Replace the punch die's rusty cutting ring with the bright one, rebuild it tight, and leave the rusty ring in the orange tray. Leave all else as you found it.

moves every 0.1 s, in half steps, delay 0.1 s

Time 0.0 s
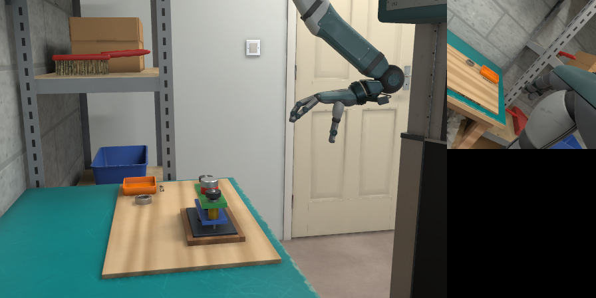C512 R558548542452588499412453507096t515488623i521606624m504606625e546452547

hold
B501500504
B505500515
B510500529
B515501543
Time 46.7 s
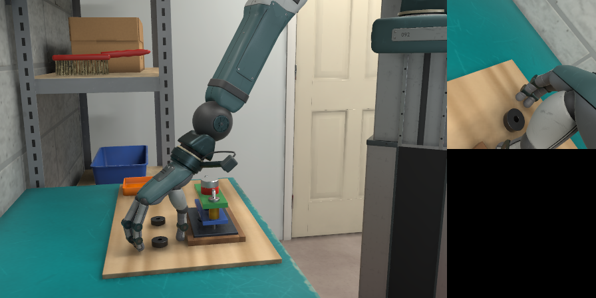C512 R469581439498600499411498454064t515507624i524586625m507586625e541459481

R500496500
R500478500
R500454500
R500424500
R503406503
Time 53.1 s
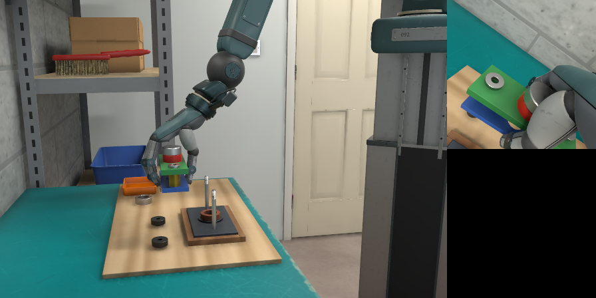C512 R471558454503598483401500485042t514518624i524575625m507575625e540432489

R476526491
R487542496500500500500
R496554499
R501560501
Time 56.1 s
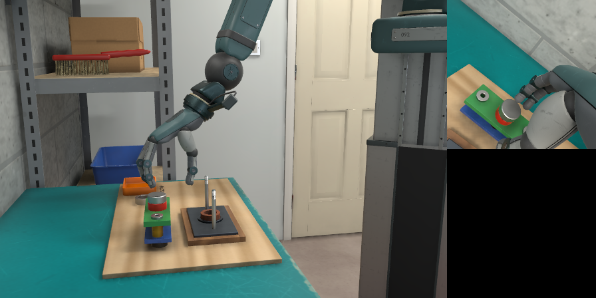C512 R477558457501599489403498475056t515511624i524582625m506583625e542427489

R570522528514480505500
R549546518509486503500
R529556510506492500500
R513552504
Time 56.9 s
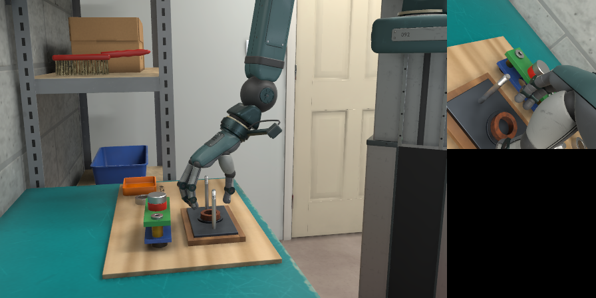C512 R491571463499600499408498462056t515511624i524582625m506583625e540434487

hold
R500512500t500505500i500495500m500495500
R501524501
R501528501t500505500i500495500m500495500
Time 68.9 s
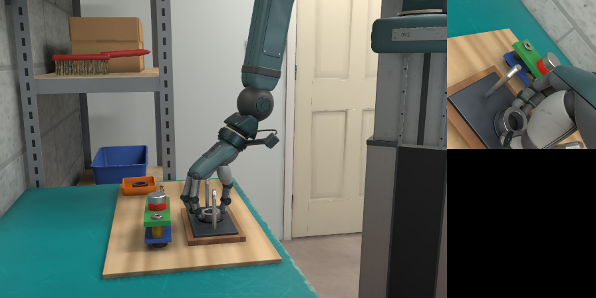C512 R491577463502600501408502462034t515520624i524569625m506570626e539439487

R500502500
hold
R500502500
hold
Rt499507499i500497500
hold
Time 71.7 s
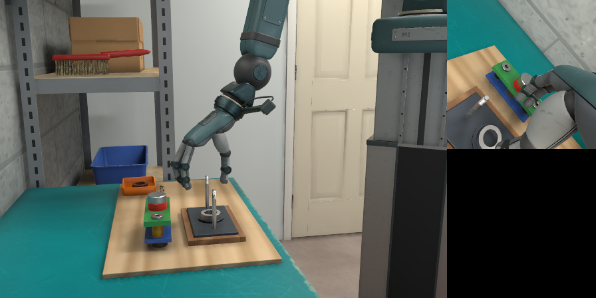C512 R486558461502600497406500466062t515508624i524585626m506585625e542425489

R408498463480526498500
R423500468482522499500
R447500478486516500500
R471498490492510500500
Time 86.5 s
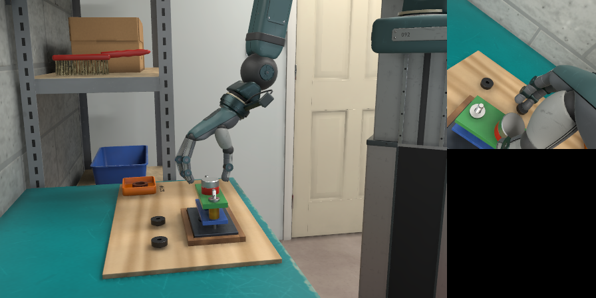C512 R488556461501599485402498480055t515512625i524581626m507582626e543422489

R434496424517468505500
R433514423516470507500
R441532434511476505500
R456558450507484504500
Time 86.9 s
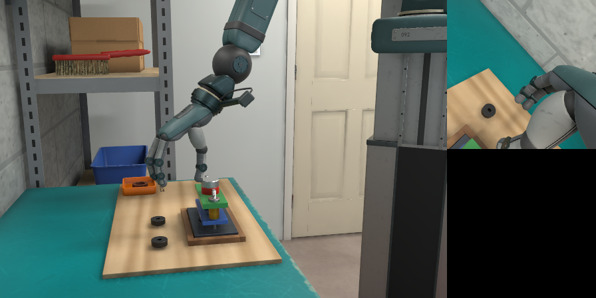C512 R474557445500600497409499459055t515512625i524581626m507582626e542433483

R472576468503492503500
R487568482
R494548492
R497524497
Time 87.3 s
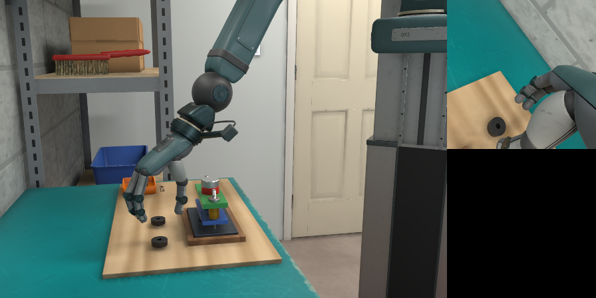C512 R469570440499600500411499454054t515512625i524581626m507582626e541447481

R500508500
hold
hold
R500518500t500505500i500495500m500495500
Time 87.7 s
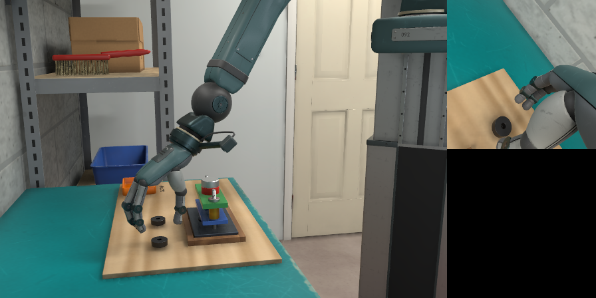C512 R469573439499600499411498454054t515512625i524581626m507582626e541450480

R500534500
R500540500i500495500m500494500
R500538500t500504500i500494500m500494500
R500524500t500504500i500494500m500494500
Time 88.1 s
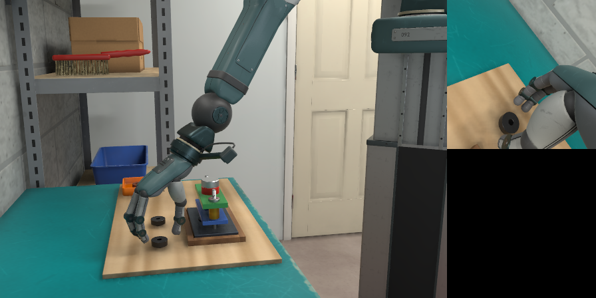C512 R469580439499600499411499454044t516517625i524576626m507576626e541459481

Rt500504500i500494500m500494500
Rt500505500i500494500m500494500
Rt500505500i500494500m500494500
Rt500506500i500493500m500494500
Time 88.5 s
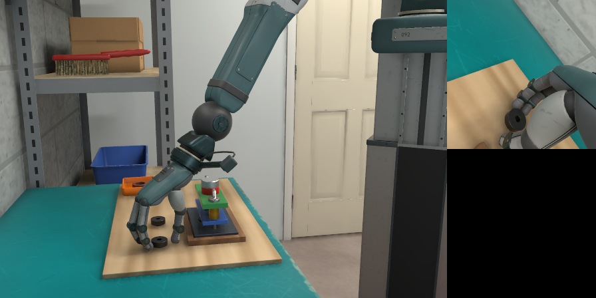C512 R469582439499600499411499454035t516519625i524569626m506569626e541460481

Rt500506500i500493500m500494500
Rt500507500i500493500m500494500
Rt500503499m500494499
Rt500507499i500497499m500498499
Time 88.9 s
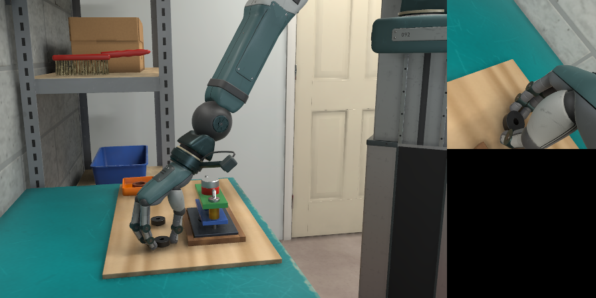C512 R469582439499600499411499454025t515522625i524562626m507563626e541459481

Rt500512497i499496498m500497498
Rt501518496i499494497m499495497
R500498500
R500478500i499492498m500493497
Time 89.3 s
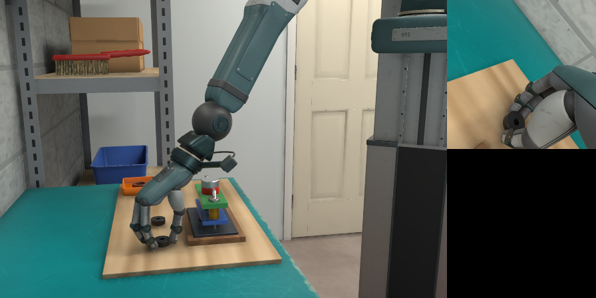C512 R469582439499600499411499454023t515524625i524561625m506562625e541459481

R500454500
R501426501
R504408501
R517410508
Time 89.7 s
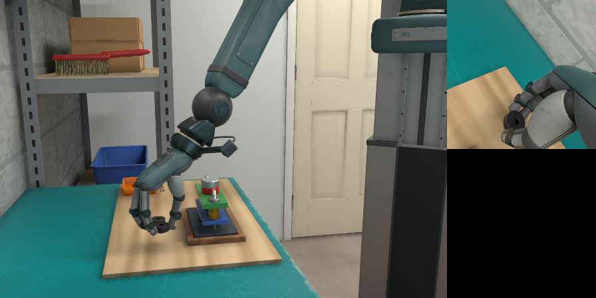C512 R469572439498600499411498454023t515524625i525561626m507562625e541450480

R534426516501500499500
R557450527503500497500
R576472533501498496500
R582488536501498496500
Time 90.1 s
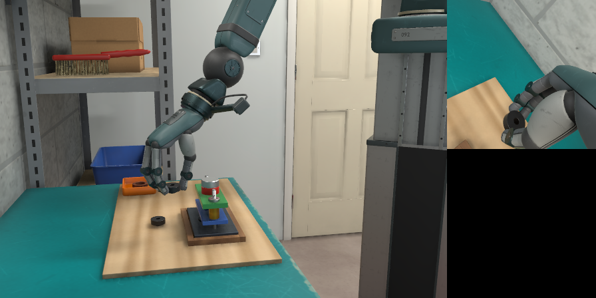C512 R478555444499600499411499454023t515524625i525561626m507562625e545426482

R575500535503500494500
R553512525
R529518513
R513514504
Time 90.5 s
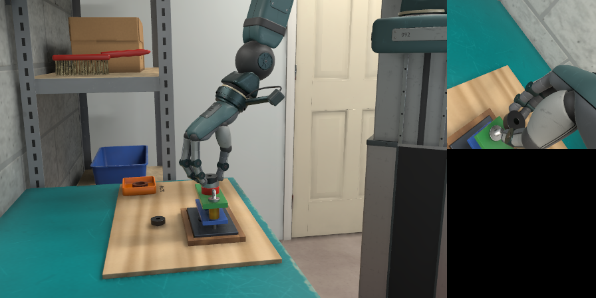C512 R492555450501600500411501454023t515524625i525561626m507562625e546422483

hold
hold
Rt503516496i498492497
hold
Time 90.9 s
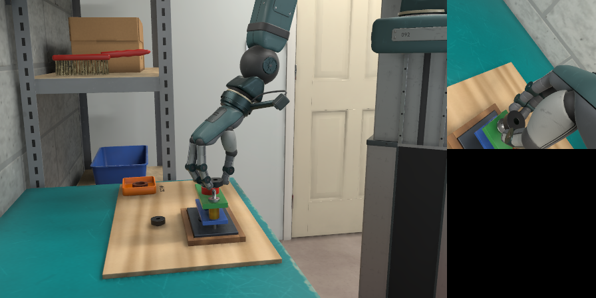C512 R493557450502600501411502454022t515524625i524561626m507562625e546422482

R496504499
R494508497t501514497i498493498m499494498
R494508497t501511498m499495498
hold
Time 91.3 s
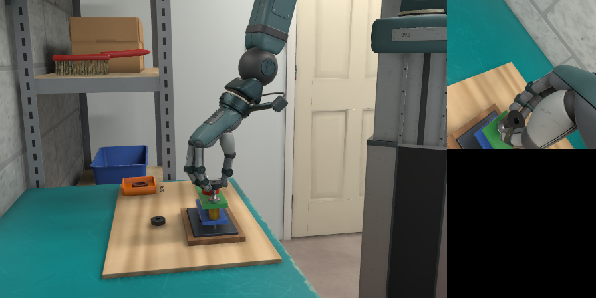C512 R492558450502600501411502454023t516524625i524562626m506562625e546424482

R500502500
R503502500500498500500i499493498
R503504500
R501504501500500500500
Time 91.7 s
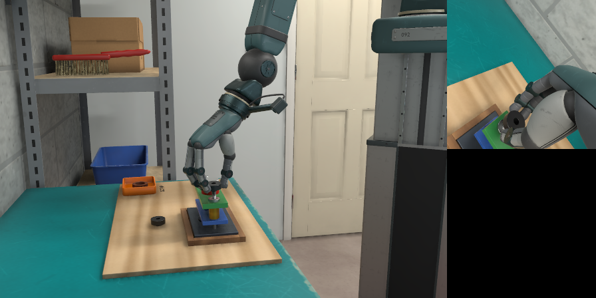C512 R493559450502600501412502453023t516524625i524561626m506562625e546424482

R499502501
R499502501
R499506501
R499510499t500512498
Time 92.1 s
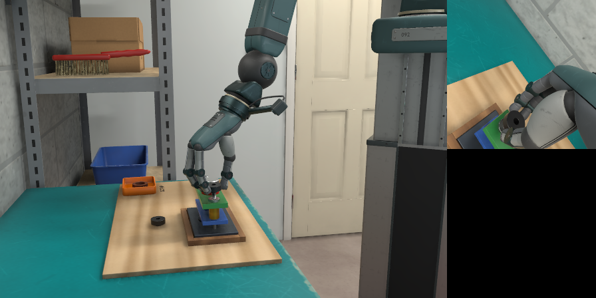C512 R492560450502600501411502453023t516524625i524561626m506562625e545425482

R499510499
R500508500
R500504500
Rt500514497
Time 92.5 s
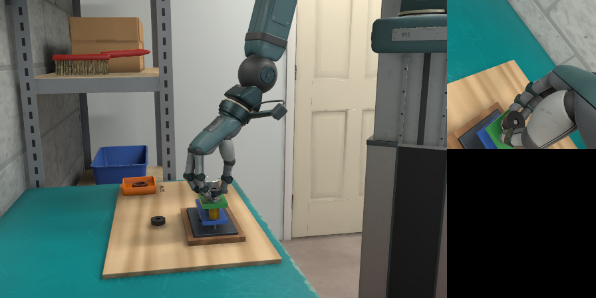C512 R492561450502600501411502454024t516522625i524561626m506562625e545427482

Rt500516496i499493497
Rt500514497i499493498
Rt500511498i499495499m500497499
Rt500504500i499498500m500499500
Rt500499500i500501500m500501500
Rt500497500i500503500m500503500
Rt500495500i500505500m500505500
R500502500t500496499i500511499m500509500
Rt500500499i500508499m500507500
Rt500504499i500504500
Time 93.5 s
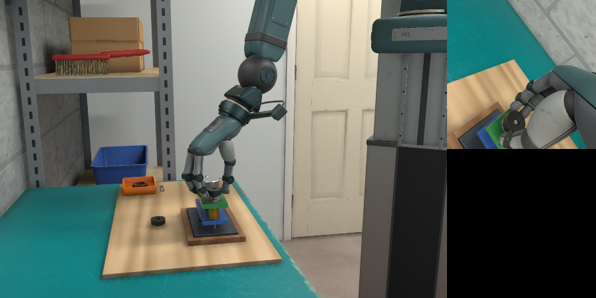C512 R492562450502600501411502453034t516518625i524567626m506567625e545427482

hold
R504502501496500507500
R506502505493500513500t499502500
R486500515495504509500
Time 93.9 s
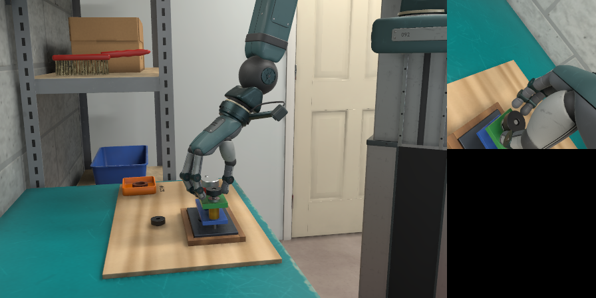C512 R493562450500600500411500453035t516521624i524571626m506571625e545427482

R467500515497506503500
R489500479500496500500t500501500
R527500443500486500500
R547498462t504507500
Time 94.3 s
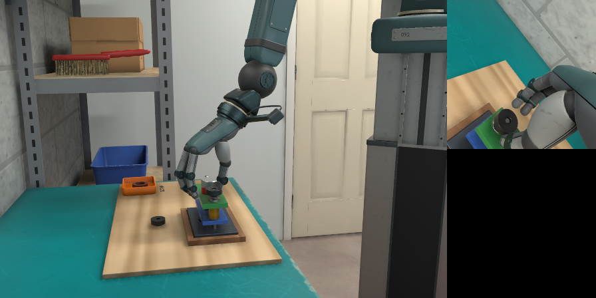C512 R491562449496600498412496453040t510516624i524571626m506571625e545428480

R548500507t505510500
R517500552500508500500t502503500
R475500567500514500500t500499500
R453502538501510499500m499492499
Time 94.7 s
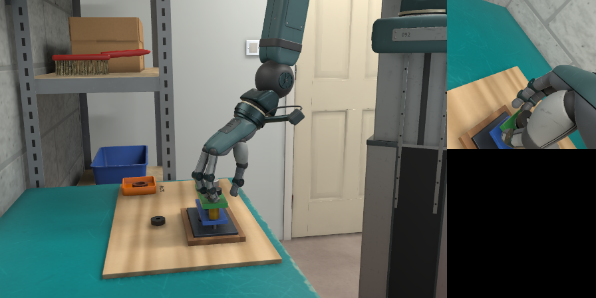C512 R497562450495600497412494452035t516525625i524571626m507578627e546426481

R452502496i498494499m500495499
R484500452500494500500m500499500
R525500433500486500500
R547498462t506505500
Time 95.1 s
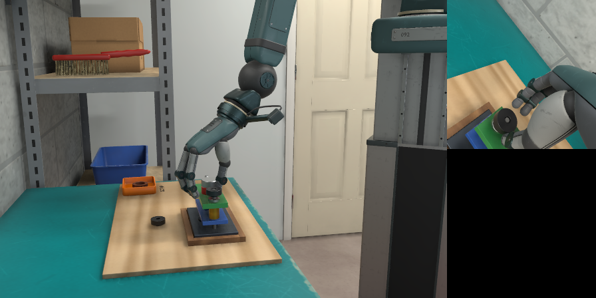C512 R491562449496600498412496453040t509516625i524571625m506570625e545428480

R547500508t507509499
R516500550500508500500t502503500
R477500566500514500500
R454502540t499499500m499492498
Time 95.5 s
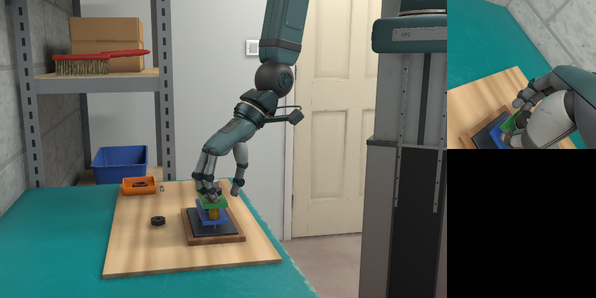C512 R497562450495600497412494452036t516524624i524571625m507578627e546426481

R452502499
R484500452500494500500m500499500
R525500433500486500500
R547498462
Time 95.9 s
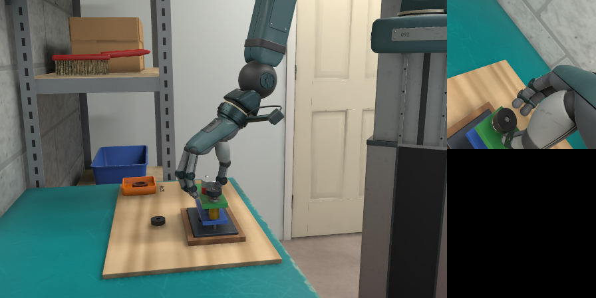C512 R490562451496600498411496454037t510519624i524571625m506570625e544429482

R547500508t506508500
R516500550500508500500t502503500
R477500566500514500500t500501500
R454502540501512499500m499492498
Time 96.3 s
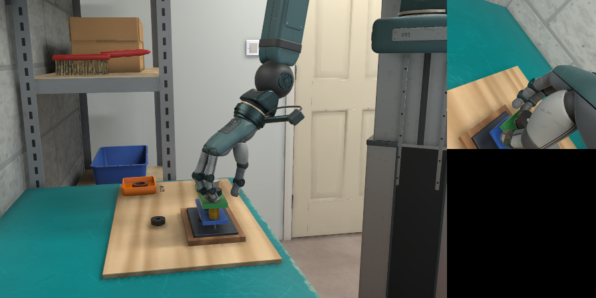C512 R497562450495600497412494452036t516523624i524571625m507578627e546426481

R452502499501504499500
R483500454500494500500m500499500
R525500433500486500500
R547498462499488501500m500501500
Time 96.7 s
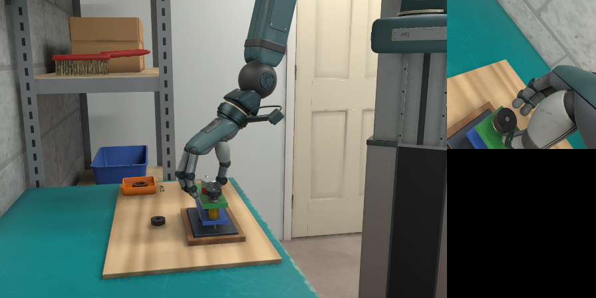C512 R490562451496600498411496454036t510519624i524571625m506570625e544429482

R547500508499498501500t506508500
R516500550500508500500t502503500
R477500566500514500500t500501500
R453502538m499492498
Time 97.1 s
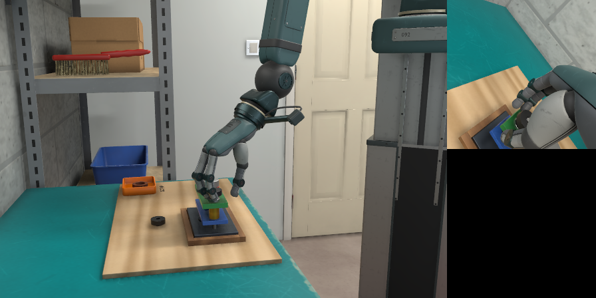C512 R496562451495600497412494453037t516524625i525574626m507578627e545427483

R450502497m500495499
R483500454500494500500t500499500m500499500
R525500433500486500500
R547498462t506504500
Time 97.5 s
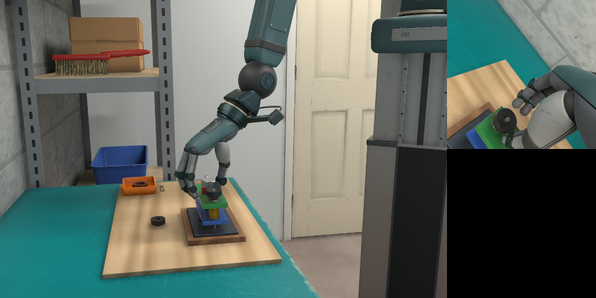C512 R491563449496600498412496453040t508516625i524571625m506570625e545429480

R547500508t507509499
R516500550500508500500t502503500
R477500566500514500500t500501500
R454502540501512499500m499493498
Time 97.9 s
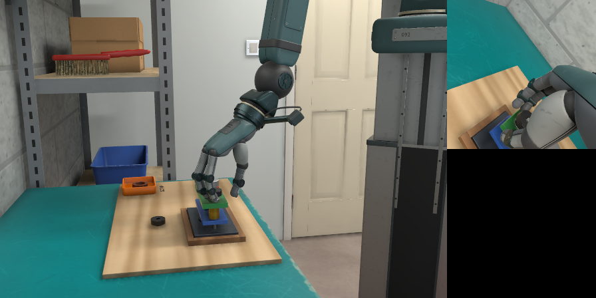C512 R497562450495600497412494452036t516523624i524571625m507578627e546427481

R453502497501504499500m500495499
R484500452500492500500m500499500
R525500433500486500500
R547498462499490501500
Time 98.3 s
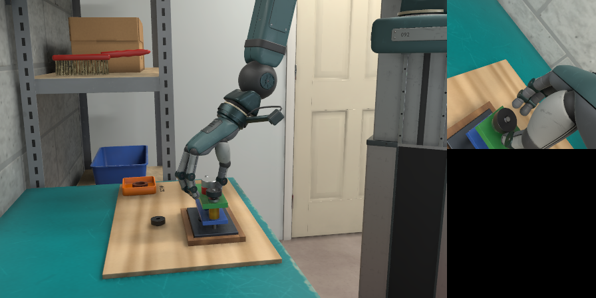C512 R491563449496600498412496453039t509516625i524571625m507570625e545429480

R547500508t506508499
R514500552500508500500t502502500
R475500567500514500500t500501500
R454504540501512499500t499499500
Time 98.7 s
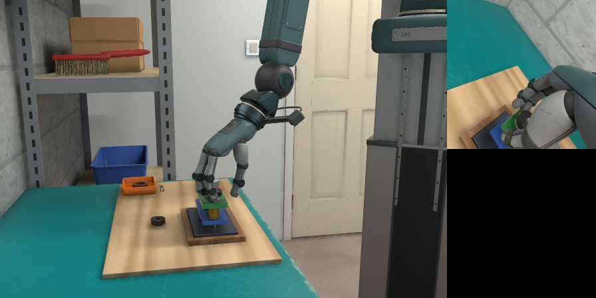C512 R496562452495600497412494453037t516523624i525574626m507577627e544427483

R452502496501504499500m499496499
R484500452500494500500
R525500433500486500500
R547498462t506505500
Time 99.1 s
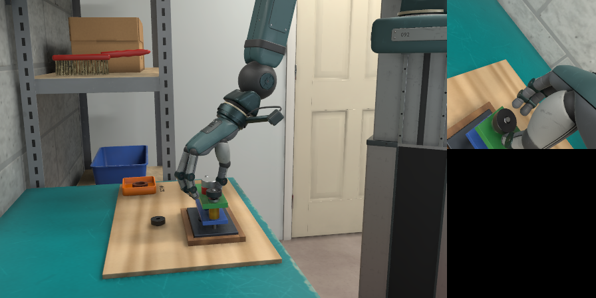C512 R490563450496600498411496454037t510518624i524571625m506571625e544429482

R547498506t506509500m501500500
R512500528500504500500t502503500
R473500526500506500500
R472502518500506500500t499499500m499497499
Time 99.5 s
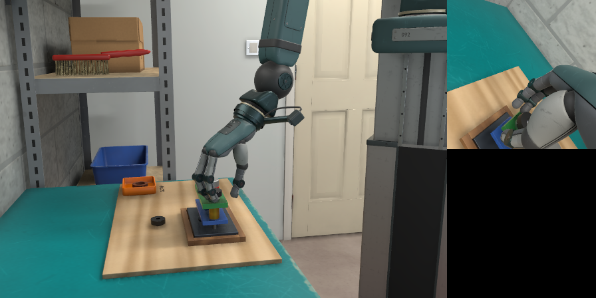C512 R496562449496600498412495452033t516524624i524571625m507573626e545428481

hold
hold
R499500501
R494500503
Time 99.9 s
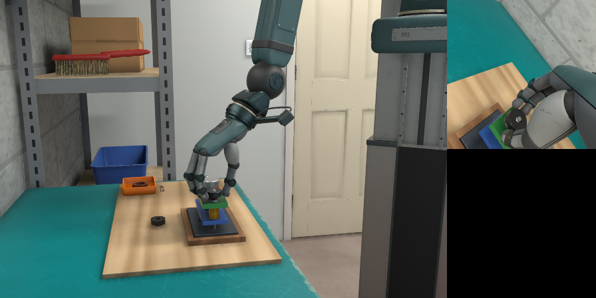C512 R494563450496600497412495454033t515523624i524571625m506571625e545428482

R480500509500502500500
R471500511500504500500
R491498480500498500500
R521500451500490500500
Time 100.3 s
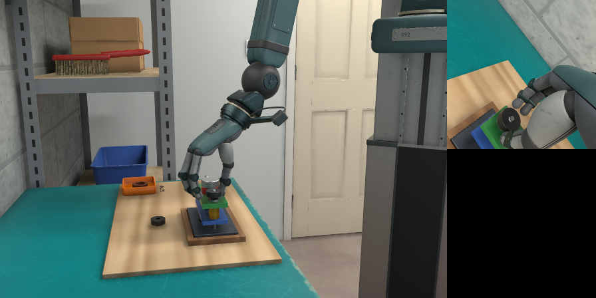C512 R490563452496600498411495455036t514519625i524571625m506571625e544429482

R541500468t503506499
R543500507t505509499
R514500543500506500500t502503500
R479500557500512500500
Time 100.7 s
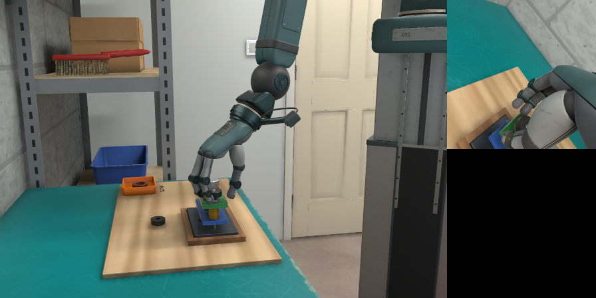C512 R497562448495600498413495451034t515524624i524571625m507575626e545427481

R461502532t499499501
R460502496t499499500
R486500459500494500500
R521500443500488500500
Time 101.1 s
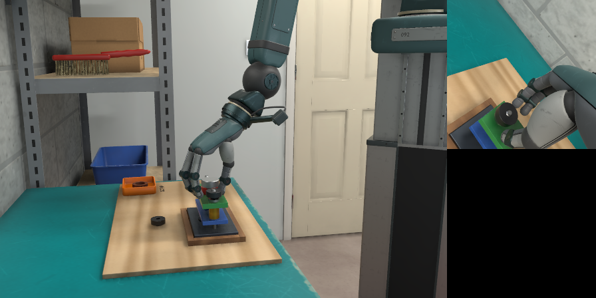C512 R490563452496600498411495455035t513521625i524571625m506571625e544429482

R541498468t505504500
R540500507t506507500
R513500545500506500500t502503500
R479500557500512500500t500501500
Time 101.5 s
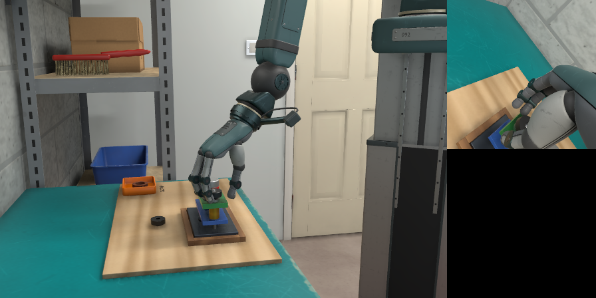C512 R497563447496600498413495451034t515522625i524571625m506571625e546427480

R461502532
R460502496
R486500459500494500500
R521500443500488500500
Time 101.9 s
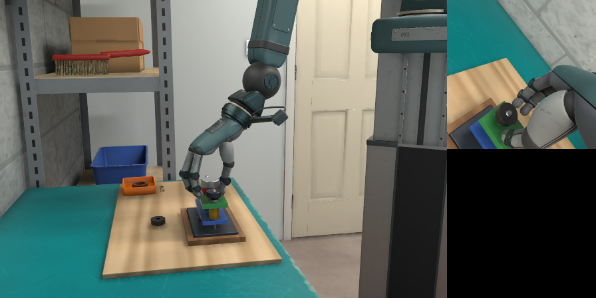C512 R490563452496600498411495455035t513521625i524571625m506571625e544429482

R539498468
R540500507t505507499
R514500543500506500500t502502499
R481500559500512500500t501500500
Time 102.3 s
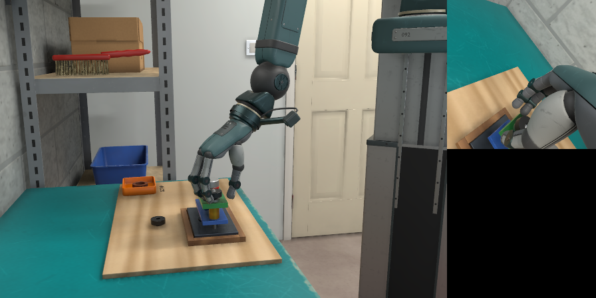C512 R497563447496600498413495451033t515523624i524571625m506571625e546427480

R461502532500510500500t499499500
R460502496
R486500459500494500500
R517500444500488500500
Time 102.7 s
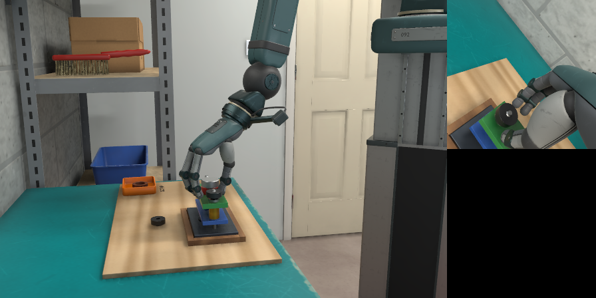C512 R490563453495600497410495456033t515523624i524571625m506571625e544429483

R521500478500494500500t505505500
R509500520500504500500t506508500
R502500527t503506500
Rt501503500
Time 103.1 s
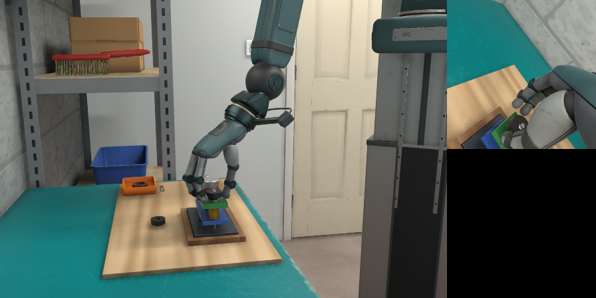C512 R493563449496600498412495453034t515522624i524571625m506571625e545428481

Rt499500500
Rt499498500
Rt499493500i500506500m500506500
hold
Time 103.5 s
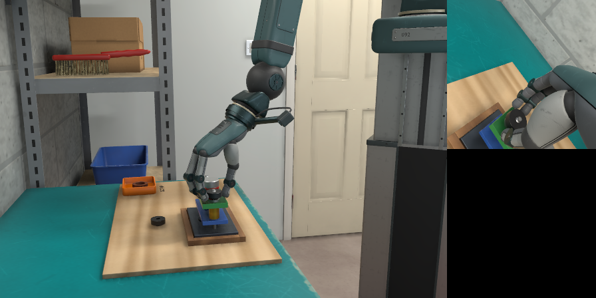C512 R493563450496600498412495453032t516524624i524571625m506571625e545428481

hold
hold
R500496500
R497476503
